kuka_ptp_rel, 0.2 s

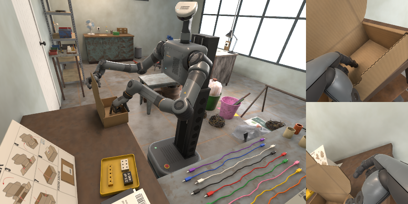R joints 21 39 -3 86 101 -61 16, 630 -207 138, -14 93 -35, 99 14 -1, 31, tips 17 13 123, 26 76 124, 6 44 75, -13 40 66. L joints 39 40 -68 116 18 -76 78, 508 3 24, -4 -8 -100, -99 10 3, 71, tips 17 13 122, 29 -105 124, 6 -44 75, -13 -40 67. Torso joints 653. Base. Camera 686 892 614, -38 -78 -49, -91 41 4

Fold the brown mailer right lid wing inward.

R: PTP_REL {A1 1.08, A2 -1.42, A3 -1.75, A4 0.39, A5 -1.30, A6 1.36, A7 1.20}
R: GRIP(28.7)
R: SET_middle({middle_x 0.0, middle_y 1.0, middle_z -0.3})
L: PTP_REL {A1 0.12, A2 -0.61, A3 -1.76, A4 -1.42, A5 -1.53, A6 -1.02, A7 -0.70}
L: GRIP(70.7)
